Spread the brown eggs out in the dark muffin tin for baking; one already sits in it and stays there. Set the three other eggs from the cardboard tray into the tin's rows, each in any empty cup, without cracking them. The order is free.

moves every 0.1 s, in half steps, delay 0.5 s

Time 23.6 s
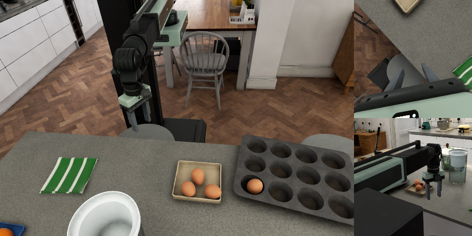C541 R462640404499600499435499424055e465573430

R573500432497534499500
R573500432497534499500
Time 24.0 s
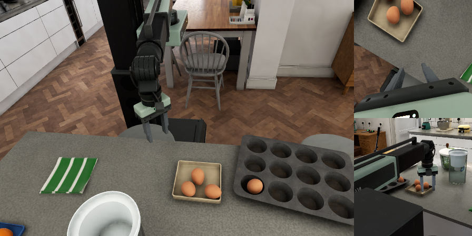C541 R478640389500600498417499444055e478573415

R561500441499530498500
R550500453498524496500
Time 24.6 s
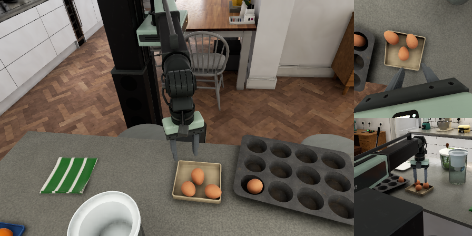C541 R501640366500600498402499480055e499573393

hold
hold
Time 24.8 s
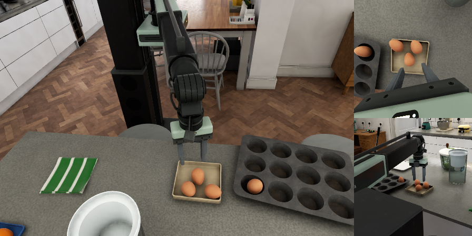C541 R505640362500600497401500487055e502573389

hold
R499506498
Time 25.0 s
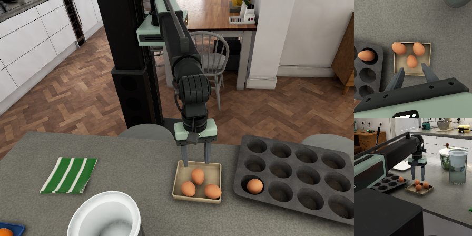C541 R507640361500600496401500489055e504573388

R499518498e499518498
R500534500e499532498
R500546500e500542500
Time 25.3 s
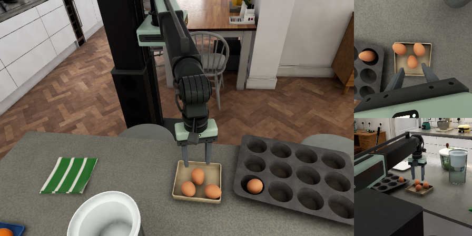C541 R507640361501600496401500489055e503573388

R500552500e501544497
R500550500e499544498
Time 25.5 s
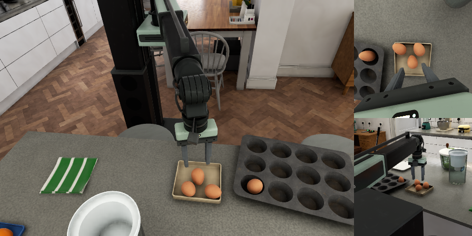C541 R507640361501600496401500489055e503573388

R500542500e500542500
R500526500e500528500
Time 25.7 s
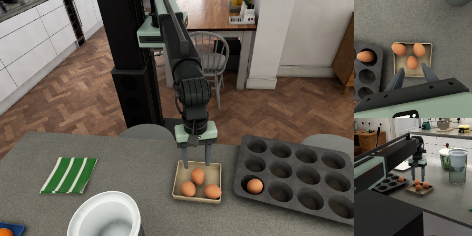C541 R507644361501600496401500489055e503577388

hold
hold
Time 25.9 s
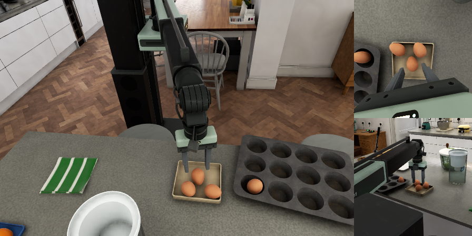C541 R507649361501600496401500489055e503582388

hold
R500500500
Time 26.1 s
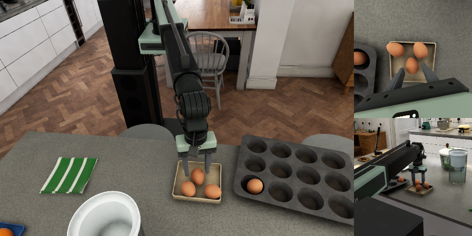C541 R507654361501600496401500488055e503587388

hold
R500500500500500500497
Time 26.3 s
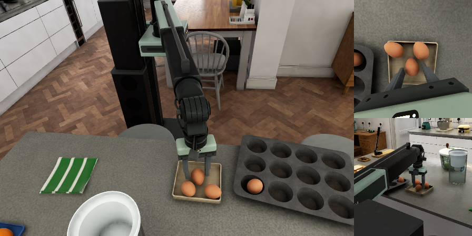C541 R507655361501600496401500488055e503588388

hold
hold
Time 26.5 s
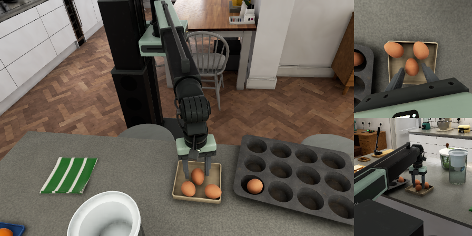C541 R507655361501600496401500488055e503588388

R500500500500500500497
hold
R500500500500500500497
hold
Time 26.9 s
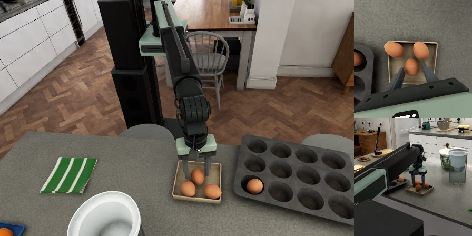C541 R507655361501600496401500488052e503588388

R500500500500500500497
hold
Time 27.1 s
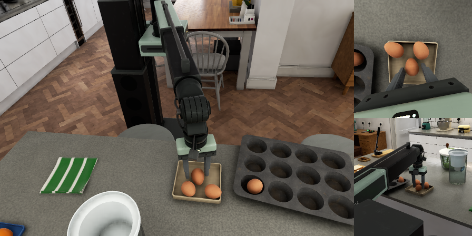C541 R507655361501600496401500488049e503588388

R500500500500500500497
hold
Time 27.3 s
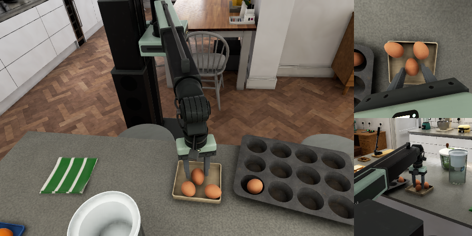C541 R507655361501600496401500488046e503588388

R500500500500500500497
hold
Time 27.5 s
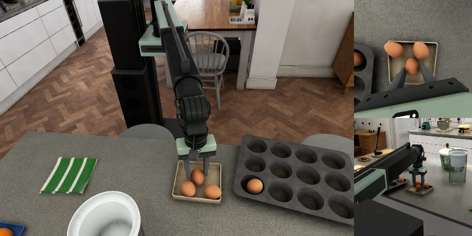C541 R507655361501600496401500488043e503588388

hold
R500496500
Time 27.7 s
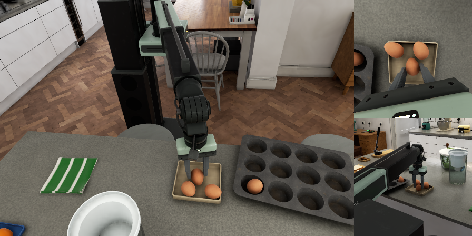C541 R507655361501600496401500488041e503588388

R500482500e500484500
R500466500e500466500
R501452502e500458500
R501448502e500456500
R500450500e499456498
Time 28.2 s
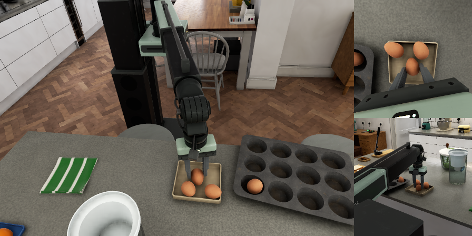C541 R507654361501600496401500488041e503587388

R500460500e501460497
R500476500e501478497
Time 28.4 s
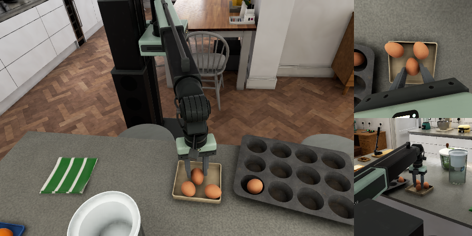C541 R507652361501600496401500488041e503584388

hold
hold
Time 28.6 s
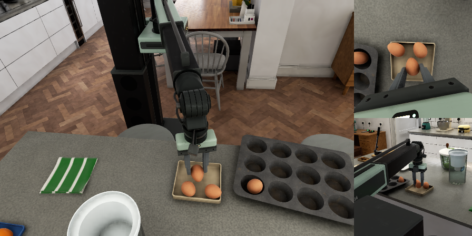C541 R507647361501600496401500488041e503579389

hold
hold
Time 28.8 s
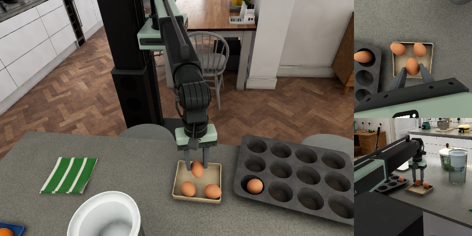C541 R507642361501600496401500488041e503574388

R529500516500498500500
R561500534503496501500
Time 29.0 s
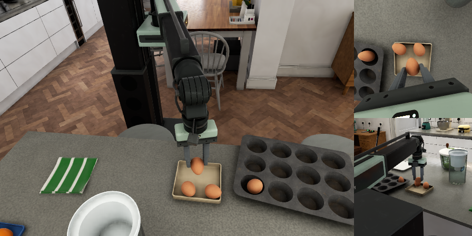C541 R507640361501600496401500488041e503573388

R577500543503494501500
R582500545502494499500
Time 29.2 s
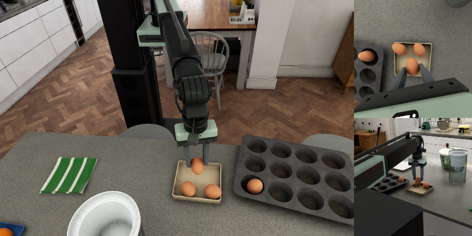C541 R507640361501600496401500488041e503573388

R585500546502494499500
R586500547503494501500
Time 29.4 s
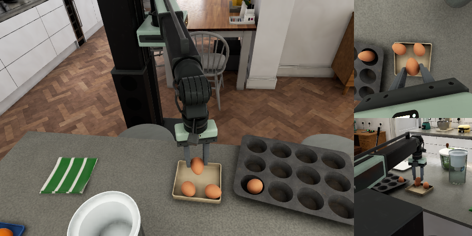C541 R508640361501600496401500488041e506573390

R586500547503494501500
R586500547502494499500
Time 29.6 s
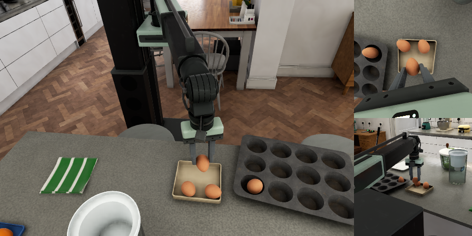C541 R516640366500600497401500486041e513573393

R585500546502494499500
R582500545502494499500
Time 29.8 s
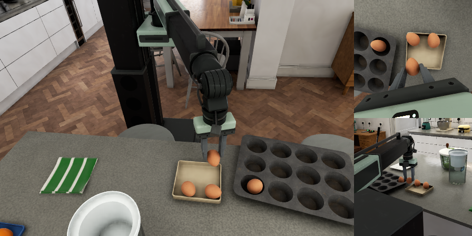C541 R525640371501600498401500484041e521573398

R573500541
R560500532502496499500
